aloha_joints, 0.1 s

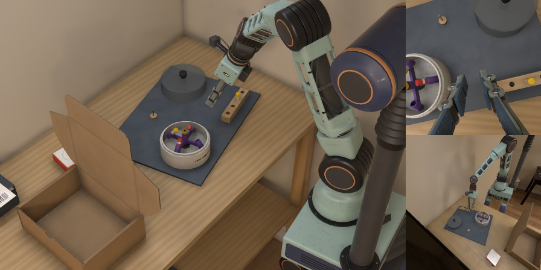R joints -5 20 -38 119 46 35 -71, 493 -179 119, 37 4 -93, 9 -100 0, 24. Torso joints 293. Base. Camera -252 1063 1418, 38 -60 -71, -85 -53 -1
[-0.088, 0.351, -0.663, 2.075, 0.810, 0.610, -1.243, 0.18, 0.293, 0.000, 0.000, 0.000]

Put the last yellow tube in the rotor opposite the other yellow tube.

[0.049, 0.412, -0.652, 2.007, 0.828, 0.679, -1.350, 0.18, 0.293, 0.000, 0.000, 0.000]
